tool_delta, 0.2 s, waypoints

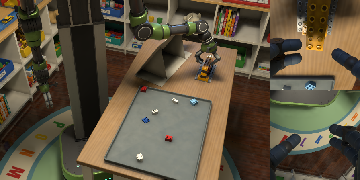R -520 1362 1438, 16 92 -35, 40 -39 -83, 45, tips 0 -32 145, 12 30 147, -12 30 147. L 427 1088 1503, 0 100 0, 92 0 -39, 42, tips 0 33 131, 12 -26 131, -12 -26 131. Base. Camera 1989, 1 65 76, 100 -1 0

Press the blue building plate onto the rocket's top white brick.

R500500500499500500501t500499500i500500500m500500500 L500500497500500499499t500497499i500498500m500498500 B500500500
